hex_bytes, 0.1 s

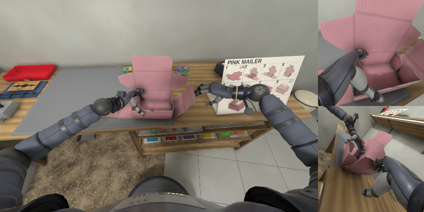R 221 455 400, -47 85 23, -79 -53 30, 69, tips 15 4 124, 21 89 126, 4 88 125, -13 90 122, -28 92 108. L -80 492 409, 73 68 8, 5 7 -100, 96, tips 16 26 115, 21 -119 116, 6 -118 118, -6 -119 114, -31 -116 93. Base. Head -2 52. Camera 579, 0 79 62, 100 0 0

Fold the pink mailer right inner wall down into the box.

82B8C38387DD7F07A2476800800800800800800800800800800800800800800800800800800800800800000800800800800800800800800800800800800800800800800800800800800
